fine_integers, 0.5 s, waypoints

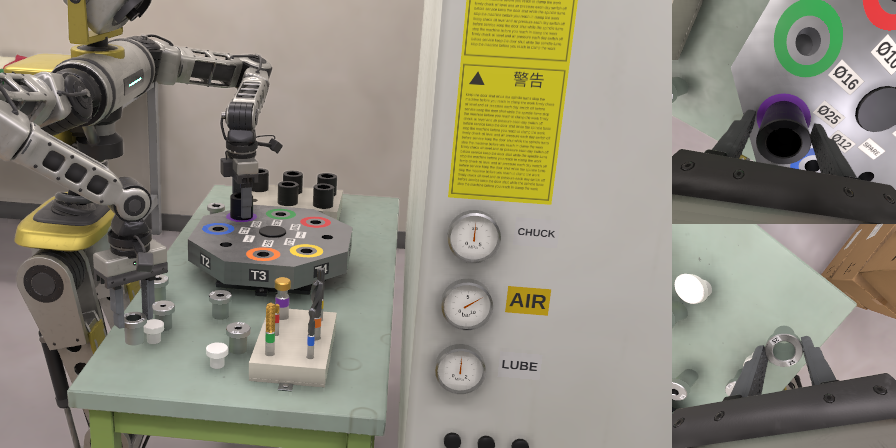R 227 -391 93, 0 0 -100, -68 -73 0, 42. L 304 134 108, 1 0 -100, 43 -90 0, 68. Base. Camera 668 -1637 767, -8 93 -36, 99 10 5
22701,-39123,9268,29234,-11486,24,4240,30351,13416,10813,-30620,-7007,-101,6812,0,0,0

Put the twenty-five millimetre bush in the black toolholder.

27557,-28871,14498,29255,-11495,2,3229,30367,13677,15057,-30611,-7012,-83,6812,3,-1,2
